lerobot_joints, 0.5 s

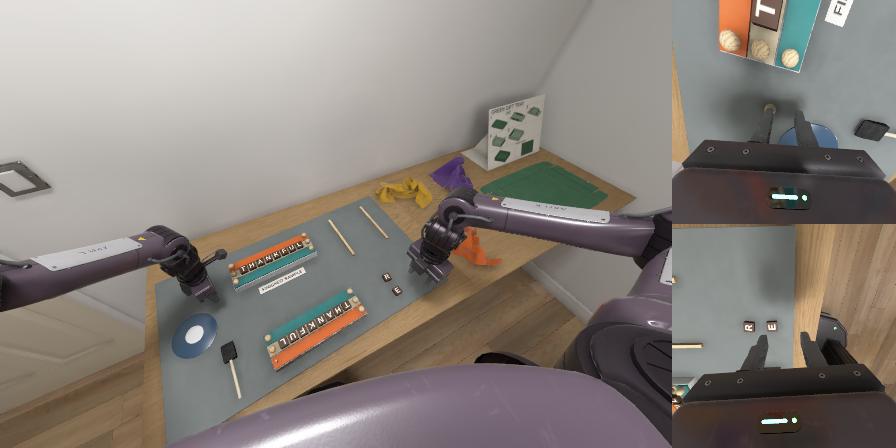R joints 71 73 -95 110 -69 -14 16, 380 -339 947, 0 0 -100, -94 -33 0, 47. L joints 83 36 -126 71 -49 7 -116, 521 286 860, -1 0 -100, -91 -42 1, 30. Torso joints 871. Base. Head -14 50. Camera 131 -20 1577, 62 -16 -77, -25 -97 0
{"right_j1.pos": 70.6, "right_j2.pos": 73.2, "right_j3.pos": -95.4, "right_j4.pos": 110.0, "right_j5.pos": -69.1, "right_j6.pos": -13.5, "right_j7.pos": 15.5, "right_grip.pos": 42, "left_j1.pos": 82.7, "left_j2.pos": 35.6, "left_j3.pos": -126.5, "left_j4.pos": 70.9, "left_j5.pos": -49.3, "left_j6.pos": 6.8, "left_j7.pos": -115.5, "left_grip.pos": 28, "t1.pos": 870.7, "forward.pos": 0.0, "left.pos": 0.0, "turn_left.pos": 0.0, "pan.pos": -14.4, "tilt.pos": 50.0}

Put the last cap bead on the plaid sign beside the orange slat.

{"right_j1.pos": 70.7, "right_j2.pos": 73.2, "right_j3.pos": -95.4, "right_j4.pos": 110.1, "right_j5.pos": -69.2, "right_j6.pos": -13.5, "right_j7.pos": 15.5, "right_grip.pos": 42, "left_j1.pos": 79.7, "left_j2.pos": 33.6, "left_j3.pos": -125.6, "left_j4.pos": 62.6, "left_j5.pos": -48.6, "left_j6.pos": 9.8, "left_j7.pos": -129.1, "left_grip.pos": 28, "t1.pos": 870.5, "forward.pos": 0.0, "left.pos": 0.0, "turn_left.pos": 0.0, "pan.pos": -14.3, "tilt.pos": 50.0}
